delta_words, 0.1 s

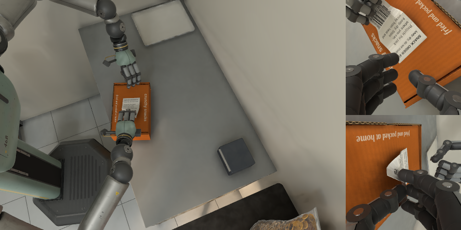R -184 1035 418, -3 52 85, -2 -85 52, 0, tips 0 -5 144, 23 3 145, 0 9 147, -23 2 145. L -183 1024 567, 19 75 -63, -59 60 53, 13, tips 0 16 145, 23 -15 146, 0 -15 147, -23 -15 147. Base. Camera 1929, 0 93 37, 100 0 0

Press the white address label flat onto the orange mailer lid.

R down 14 away 2 tipnear 3t500503499i500501500m500490496r500500500 L left 1 down 13 near 48 tipaway 0 open 1t500500500i500500500m500500500r500500500 B500500500
